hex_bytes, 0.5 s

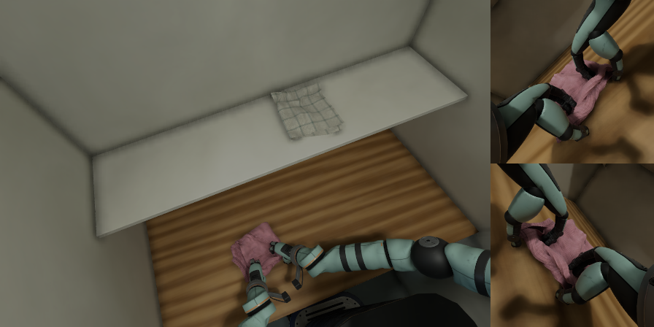R 15 986 204, -11 99 -4, -74 -6 68, 40, tips 13 13 104, 18 66 105, 4 65 105. L -55 985 147, 8 99 9, 30 6 -95, 40, tips 13 -13 104, 18 -65 105, 3 -65 105. Base. Camera 1003, -9 85 52, 99 11 0

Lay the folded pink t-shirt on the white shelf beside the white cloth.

7F77F48277857F881C7C78008008007F28008007FC8138027F18078318B57FA80080D800800800800800800800800800800800800
